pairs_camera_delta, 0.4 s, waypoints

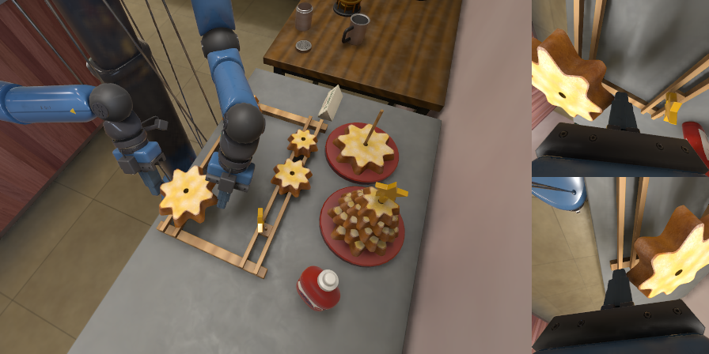R -272 28 669, 16 79 59, 94 5 -34, 0. L -104 58 648, -28 71 64, 95 29 10, 0. Base. Camera 712, -3 -48 -88

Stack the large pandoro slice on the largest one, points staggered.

R: position x=+72 y=-15 z=-20 rotation rx=-0.3 ry=-6.7 rz=-13.3 | L: position x=+71 y=-52 z=+2 rotation rx=-0.2 ry=-7.5 rz=-12.3 | base forward=+0 left=+0 turn_left=+0.0
